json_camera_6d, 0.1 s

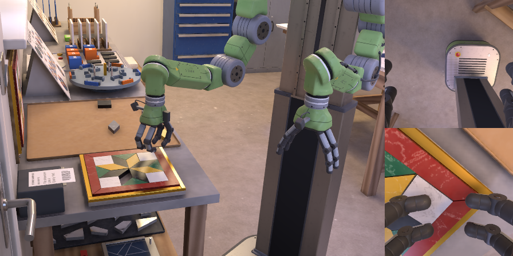R -121 64 1436, -5 92 38, 53 -30 79, 34, tips 18 -25 131, 18 25 131, -18 25 131, -18 -25 131. L 309 79 1225, -5 92 40, -76 -29 58, 126, tips 18 74 147, 18 -74 147, -18 -74 147, -18 74 147. Base. Camera 682, 5 -92 -40
{"right": {"position": [-0.121, 0.064, 1.436], "rotation": [-0.848, -0.242, 0.472, 0.528, -0.300, 0.795], "gripper": 0.034, "thumb": [0.018, -0.025, 0.131], "index": [0.018, 0.025, 0.131], "middle": [-0.018, 0.025, 0.131], "ring": [-0.018, -0.025, 0.131]}, "left": {"position": [0.309, 0.079, 1.225], "rotation": [-0.652, 0.275, -0.707, -0.757, -0.294, 0.584], "gripper": 0.126, "thumb": [0.018, 0.074, 0.147], "index": [0.018, -0.074, 0.147], "middle": [-0.018, -0.074, 0.147], "ring": [-0.018, 0.074, 0.147]}, "base": [0.000, 0.000, 0.000]}

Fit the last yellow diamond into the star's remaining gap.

{"right": {"position": [-0.116, 0.044, 1.484], "rotation": [-0.714, -0.309, 0.629, 0.698, -0.247, 0.672], "gripper": 0.034, "thumb": [0.018, -0.026, 0.131], "index": [0.018, 0.024, 0.131], "middle": [-0.018, 0.024, 0.131], "ring": [-0.018, -0.026, 0.131]}, "left": {"position": [0.309, 0.079, 1.225], "rotation": [-0.652, 0.274, -0.707, -0.757, -0.294, 0.584], "gripper": 0.126, "thumb": [0.018, 0.074, 0.147], "index": [0.018, -0.074, 0.147], "middle": [-0.018, -0.074, 0.147], "ring": [-0.018, 0.074, 0.147]}, "base": [0.000, 0.000, 0.000]}
